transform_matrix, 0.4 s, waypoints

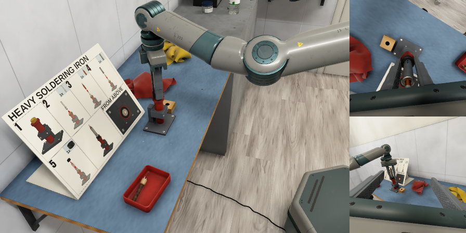R 602 -2 332, 60 80 -7, 75 -59 -29, 128. L 752 481 140, 0 0 -100, -76 65 0, 35. Camera 225 1134 721, 45 -63 -64, -83 -55 -4
right matrix: 0.275 0.753 0.598 0.602 -0.120 -0.590 0.799 -0.002 0.954 -0.292 -0.072 0.332; gripper: 0.128
left matrix: -0.652 -0.758 -0.001 0.752 -0.758 0.652 -0.001 0.481 0.001 0.000 -1.000 0.140; gripper: 0.035

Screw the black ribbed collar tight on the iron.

right matrix: 0.274 0.753 0.598 0.602 -0.121 -0.590 0.799 -0.001 0.954 -0.291 -0.071 0.331
left matrix: -0.985 0.174 -0.003 0.752 0.174 0.985 0.000 0.482 0.003 -0.001 -1.000 0.140; gripper: 0.025
